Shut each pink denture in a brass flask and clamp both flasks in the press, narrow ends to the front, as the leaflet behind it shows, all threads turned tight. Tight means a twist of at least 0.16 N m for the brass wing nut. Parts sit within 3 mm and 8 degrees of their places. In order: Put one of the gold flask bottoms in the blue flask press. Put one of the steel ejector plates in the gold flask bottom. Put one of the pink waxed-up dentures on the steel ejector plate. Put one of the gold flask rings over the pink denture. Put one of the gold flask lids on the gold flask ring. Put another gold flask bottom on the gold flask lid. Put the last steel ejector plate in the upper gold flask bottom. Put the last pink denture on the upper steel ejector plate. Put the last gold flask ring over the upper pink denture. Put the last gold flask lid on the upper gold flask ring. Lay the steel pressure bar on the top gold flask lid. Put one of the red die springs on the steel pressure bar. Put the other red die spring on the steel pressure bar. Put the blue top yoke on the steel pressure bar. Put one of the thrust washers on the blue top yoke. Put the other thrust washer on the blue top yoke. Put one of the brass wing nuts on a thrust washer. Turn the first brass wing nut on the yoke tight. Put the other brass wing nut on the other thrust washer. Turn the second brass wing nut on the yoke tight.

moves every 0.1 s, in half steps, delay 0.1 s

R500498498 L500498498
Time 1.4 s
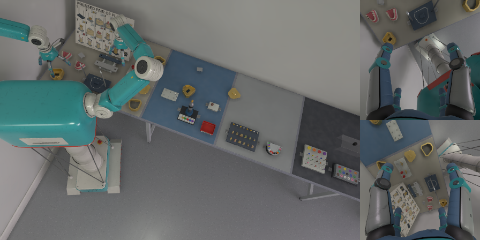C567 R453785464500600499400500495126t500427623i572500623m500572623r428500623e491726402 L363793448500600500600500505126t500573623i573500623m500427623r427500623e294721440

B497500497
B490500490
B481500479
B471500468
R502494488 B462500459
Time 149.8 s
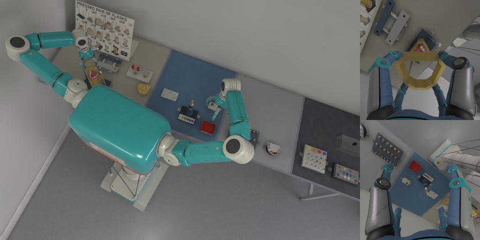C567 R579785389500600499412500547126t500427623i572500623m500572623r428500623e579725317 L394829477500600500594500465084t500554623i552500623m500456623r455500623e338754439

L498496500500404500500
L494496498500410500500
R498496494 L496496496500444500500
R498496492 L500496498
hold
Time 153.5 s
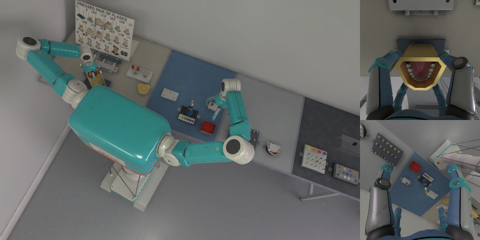C567 R579785389500600499412500547126t500427623i572500623m500572623r428500623e579725317 L393859476498600500591502542084t500554623i552500623m500456623r455500623e342765448

Li456504488m502536489r538503488
Li456504488m502536489r538504488
L500498498t500473498i460502491m501533491r535502490
Lt500488500i481502499m501515498r517502498
Lt500501500i500500501m500500501r500500501
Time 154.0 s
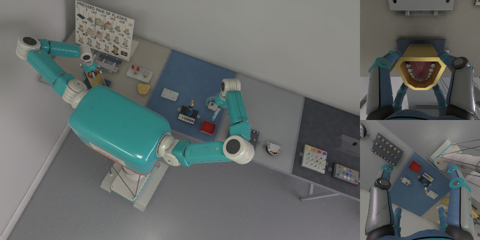C567 R579785389500600499412500547126t500427623i572500623m500572623r428500623e579725317 L393859476498600500591502542084t500554623i552500623m500456623r455500623e342765448

Lt500502500i501500500m500498500r498500500
Lt500503500i502500500m500497500r497500500
Lt500503500i503500500m500497500r497500500
Lt500507500i509500500m500486500r487500500
Li511500500m500484500r485500500
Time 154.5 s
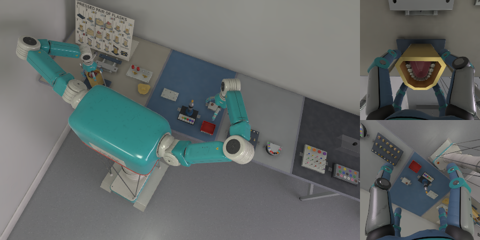C567 R579785389500600499412500547126t500427623i572500623m500572623r428500623e579725317 L393859476497600500591502542093t500559623i557500624m500452624r451500624e342765448

Li506500499
Lt500501500i500500499m500494499
L498498500r498500499
Lt500499500
hold
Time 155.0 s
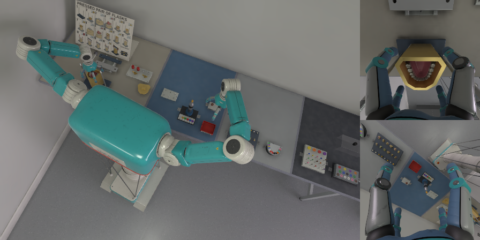C567 R579785389500600499412500547126t500427623i572500623m500572623r428500623e579725317 L393859476498600500591502542113t500564623i563500623m500438623r437500623e342765448

L500492498
L498484498
L500462500
L506436500500502498500
L524414496500502496500
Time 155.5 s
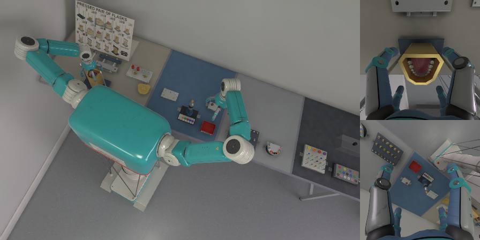C567 R579785389500600499412500547126t500427623i572500623m500572623r428500623e579725317 L393854476498600500591502542112t500563623i562500623m500437623r437500623e341763447

L544402494
L572414493500498498500
L600440493498496500500
L616470491498492500500
L624492491500490500500e589534587
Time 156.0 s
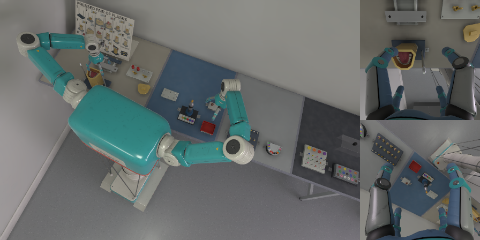C567 R579785389500600499412500547126t500427623i572500623m500572623r428500623e579725317 L412834475499600500590501544112t500563623i562500623m500437623r437500623e345760450

L626508489500486500500
L626518487500482500500
L624528487500480500500
L622534489500478500500
L618548487500478500500
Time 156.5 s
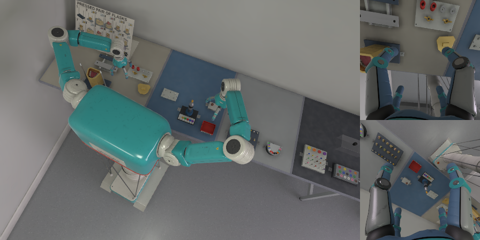C567 R579785389500600499412500547126t500427623i572500623m500572623r428500623e579725317 L445839473499600499582501557112t500563623i562500623m500437623r437500623e372771471

L608562487500480500500
L590580491502482500500e594552511
L572596493502484498500
L550600492502488498500
L526596494500492500500
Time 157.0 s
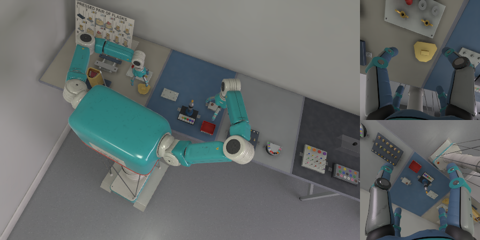C567 R579785389500600499412500547126t500427623i572500623m500572623r428500623e579725317 L471860470499600499571501570112t500563623i562500623m500437623r437500623e401786476

L510576498
L502554498500498498500
L500528498
hold
hold
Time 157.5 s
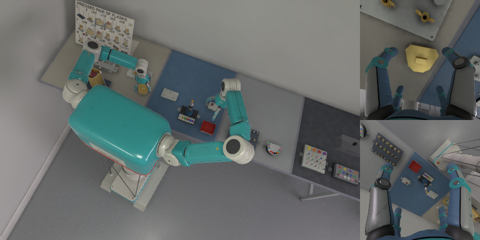C567 R579785389500600499412500547126t500427623i572500623m500572623r428500623e579725317 L473876470499600499569501572112t500563623i562500623m500437623r437500623e406797474

hold
hold
hold
hold
hold
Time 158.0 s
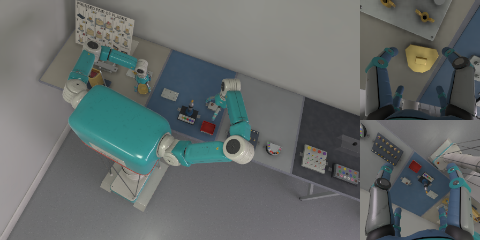C567 R579785389500600499412500547126t500427623i572500623m500572623r428500623e579725317 L473876470500600499569501572112t500563623i562500623m500437623r437500623e406797474

L500516508
L500538514
L500550510
L498548502
L500536498
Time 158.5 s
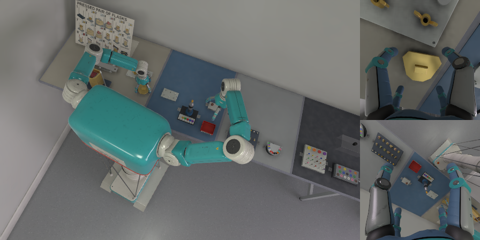C567 R579785389500600499412500547126t500427623i572500623m500572623r428500623e579725317 L473884472499600499569501572112t500563623i562500623m500437623r437500623e407801472

L498524498
hold
L500502500
hold
hold
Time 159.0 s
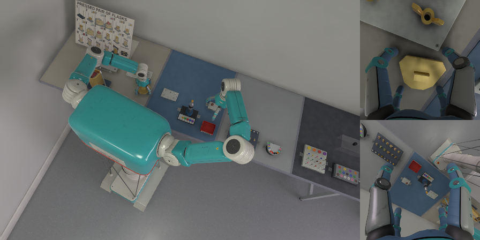C567 R579785389500600499412500547126t500427623i572500623m500572623r428500623e579725317 L473889472500600499569501572112t500563623i562500623m500437623r437500623e409805471

Lt500496500i495500500m500504500r505500500
Lt500488500i487500500m500512500r512500500
Li487500500m500512500r512500500
Lt500492500i488500500m500512500r512500500
Lt500496500i489500500m500512500r512500500
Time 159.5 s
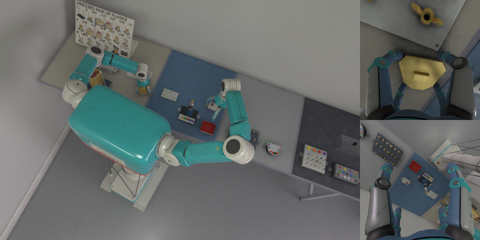C567 R579785389500600499412500547126t500427623i572500623m500572623r428500623e579725317 L473889472500600499569501572091t500552623i551500623m500448623r448500623e409805471

Lt500496500i500500501m500505500r501500500
Lt500495500i501500500m500499500
Lt500492500m500499500
Lt500498500i489500500m500510500r511500500
Lt500490499i475500497m500526496r525500497
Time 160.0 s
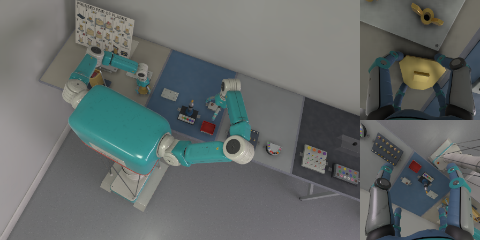C567 R579785389500600499412500547126t500427623i572500623m500572623r428500623e579725317 L473889472500600499569501572081t500546624i550500623m500451623r450500623e409805471

Lt500481496i464500491m500538490r537500491
Lt500480496i464500491m500537489r538500490
L500496498t500482496
L500486498
L498472498t500484497r537500491
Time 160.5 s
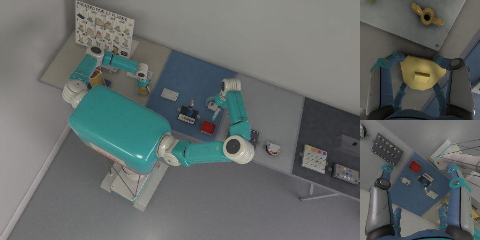C567 R579785389500600499412500547126t500427623i572500623m500572623r428500623e579725317 L473889472499600499569501572075t500543623i546500623m500454623r451500623e409805471

L498446500m499537489
L492420500i466499491m499537489r537499491
L478396502
L462380504500502500500i466499491m499537489r537499491
L442382504500506500500i466499491m499537489r537499491
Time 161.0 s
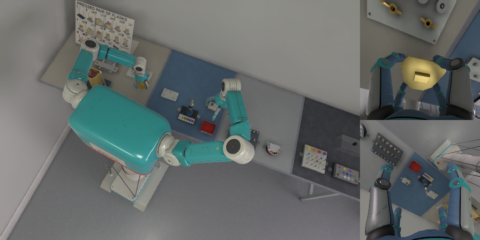C567 R579785389500600499412500547126t500427623i572500623m500572623r428500623e579725317 L470870473500600500569501572075t500542623i546500623m500454623r451500623e404796474

L426392503500506500500i466499491m498536489r537499491
L408402505500506500500i466499491m498537489r537499491e408426493
L398414507500508500500i466499491m498537489r537498491
L390428507500510500500i466498491m498536489r537498491
L384436507498510500500i466498491m498536489r537498491
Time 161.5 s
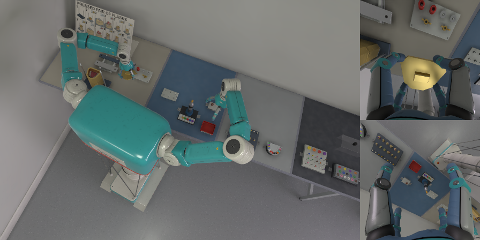C567 R579785389500600499412500547126t500427623i572500623m500572623r428500623e579725317 L447845474500600500574500568075t500542623i546500623m500454623r451500623e380777474

L382440507498510502500i467498491m497536489r537498491
L382442507500510502500i467498491m497536489r537498491
L378448507500508500500i466498491m497536489r537498491
L378458507500506500500i466498491m497536489r537498491
L380480507500504500500i467498491m497536489r537498491
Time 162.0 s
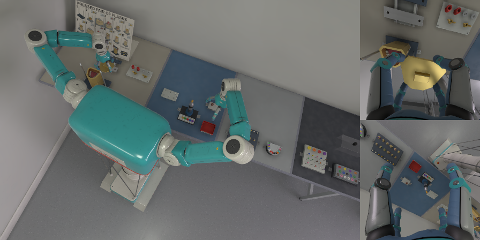C567 R579785389500600499412500547126t500427623i572500623m500572623r428500623e579725317 L415831476500600500579501561075t500542623i546500623m500454623r451500623e351763457

L392506507500504500500i467498491m496536489r537497490
L420540505i467497491m496536489r537497490
L450564504i467497491m496536489r537497490
L476562502i467497491m496537489r537497490
L492546500i467497492m496537489r537497491
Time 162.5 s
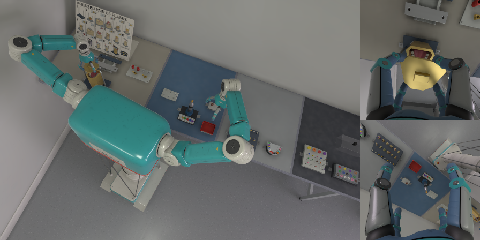C567 R579785389500600499412500547126t500427623i572500623m500572623r428500623e579725317 L393840477499600499581501559075t500542623i546500623m500454623r451500623e339757441

L500520498i467497492m496537489r537497491
Li467497492m496537489r537497491
Li467497492m496537489r537497491
Li467497491m496537488r537497490
L500498500i468497491m495537488r537497490
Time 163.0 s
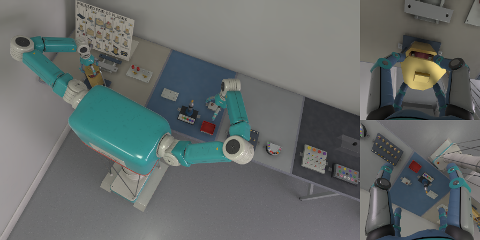C567 R579785389500600499412500547126t500427623i572500623m500572623r428500623e579725317 L393845477499600499581501559075t500542623i546500623m500454623r451500623e339759443

L500516500500498500500i468497491m495537488r537497490
L500536500500494500500i468497492m495536489r537497490
L498538500t500485497i468497492m495536489r537497490e508512516
L498532500500496500500i468497492m495537489r538497490e510510516
L500520500i468497492m495537488r538497490
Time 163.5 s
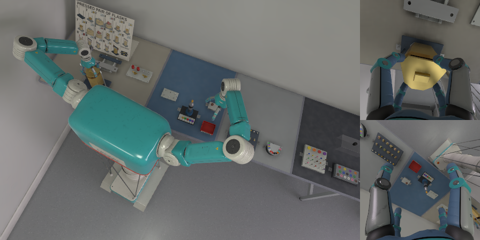C567 R579785389500600499412500547126t500427623i572500623m500572623r428500623e579725317 L393852478499600499579501561075t500543623i546500623m500454623r451500623e341762445

L500514498i469496492m495537488r537496490
L500508498i469496492m495536489r537496490
L500504498i469496492m495536489r537496490
L500502498i469496492m494536488r537496490
L500500498i469496492m494537488r537496490
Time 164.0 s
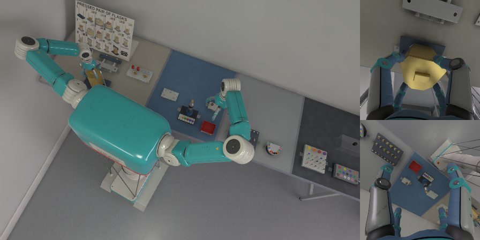C567 R579785389500600499412500547126t500427623i572500623m500572623r428500623e579725317 L393856478499600500578501562075t500543623i546500623m500454623r451500623e342764447

L500500498i469496492m494536489r537496490
L500502498i469496492m494535489r537496490
Li469496493m494535490r537496491
Li470496493m494535490r537496491
Lt499486498i470496493m494535490r537496491
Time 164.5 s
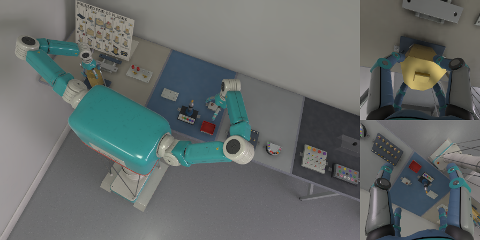C567 R579785389500600499412500547126t500427623i572500623m500572623r428500623e579725317 L393857478499600500579501562075t500543623i546500623m500454623r451500623e342764447

Li470496493m494535490r537496491
Li470496493m494535490r537496491
L500500496t499486497i470496493m494536489r537496490
L500500494t499486497i470496493m493536489r537496490
Lt499486497i470496493m493536489r537496490
Lt499486497i470496493m493536489r537496490
Li470496493m493536489r537496490
Lt499486498i471496494m493536489r537496491
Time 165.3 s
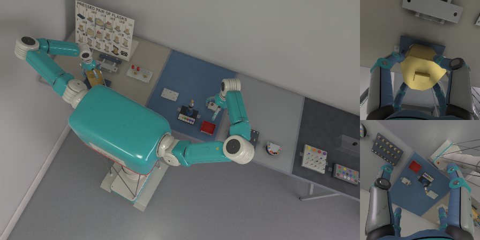C567 R579785389500600499412500547126t500427623i572500623m500572623r428500623e579725317 L393857478499600500578501562075t500543623i546500623m500454623r451500623e342764447

L500496498t499486498i471496494m493536489r537496491
Lt499486498i471495494m493536489r537496491
Lt499486497i471495493m493537488r537496490
Lt499486497i471495493m493537488r537495490
L500496498t499486498i471495494m493536489r537495491
Li471495493m493536489r537495490
Lt499486498i471495494m493536489r537495491
Lt499486498i471495494m493536489r537495491
Li473497494m494536489r536497491
L500498498t500494499i487498498m497518497r518498498
Lt500501500i500500501m500500501r500500501
Lt500502500i501500500m500499500r498500500
Lt500502500i502500500m500498500r498500500
Lt500503500i503500500m500497500r497500500
Lt500511500i508500500m500492500r492500500
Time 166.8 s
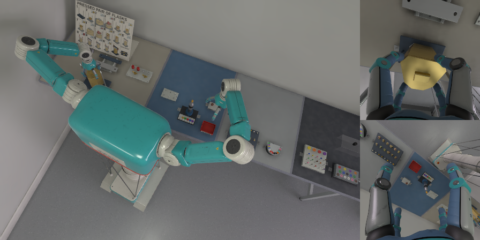C567 R579785389500600499412500547126t500427623i572500623m500572623r428500623e579725317 L393857478499600499579501562081t500546623i549500623m500451623r448500623e342764447

Lt500517500i515500500m500485500r485500500
Li511500500m500488500r490500500
Lr497500500
hold
hold
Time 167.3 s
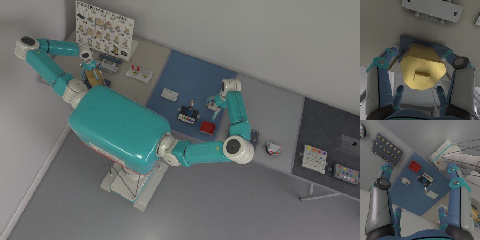C567 R579785389500600499412500547126t500427623i572500623m500572623r428500623e579725317 L393857478499600499579501562112t500563623i562500624m500438624r437500624e342764447

hold
L500494500
L500486498
L500468496
L500444498
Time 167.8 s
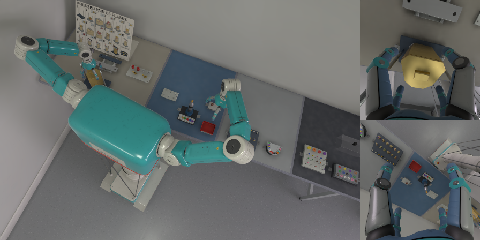C567 R579785389500600499412500547126t500427623i572500623m500572623r428500623e579725317 L393855477499600499579501562112t500563623i562500624m500438624r437500624e341763447

L498418502
L500396502
L508406514500494500500
L516438534500486500500
L526490558498466500500
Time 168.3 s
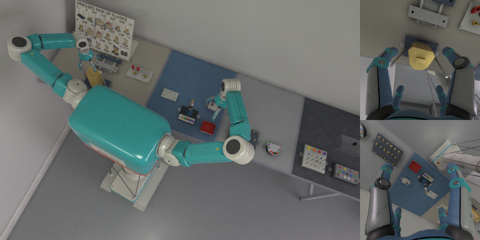C567 R579785388500600499412500547126t500427623i572500623m500572623r428500623e579725317 L394833480499600500576500565112t500563623i562500624m500437624r437500624e339756441

L531538576498442500500
L533564580500422500500
L531570574500410502500
L529574566502402502500e556548558
L528580560502402502500
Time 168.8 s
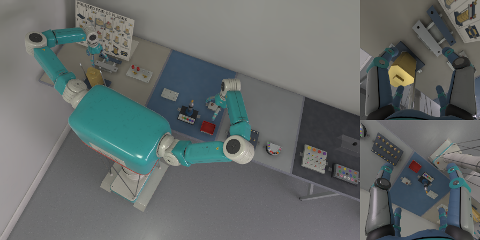C567 R579785389500600499412500547126t500427623i572500623m500572623r428500623e579725317 L402846499499600499522502598112t500563623i562500624m500437624r437500624e349766456

L522588550502414500500
L514596532500432500500
L506584516502456500500
L502562506502474500500
L500534500502488500500
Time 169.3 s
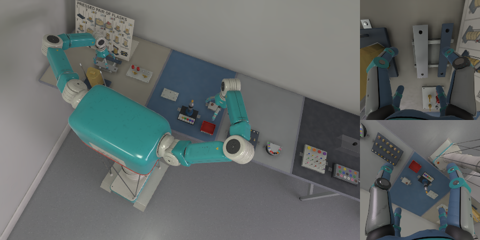C567 R579785389500600499412500547126t500427623i572500623m500572623r428500623e579725317 L406869509500600499460501592112t500563623i562500624m500437624r437500624e361781465

L500512498
L500500498500500500500
hold
Lt500498500
L498504502t500490500i492500500m500508500r508500500
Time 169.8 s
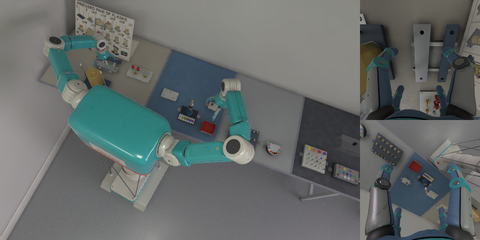C567 R579785389500600499412500547126t500427623i572500623m500572623r428500623e579725317 L406873510500600499457500590112t500563623i562500624m500437624r437500624e363783466

L494514506t500487500i489500500m500511500r511500500
L494524508i489500500m500511500r511500500
L496530504t500494500i489500500m500511500r511500500
L498532500i489500500m500511500r511500500
L498532500t500497500i496500500m500505500r505500500
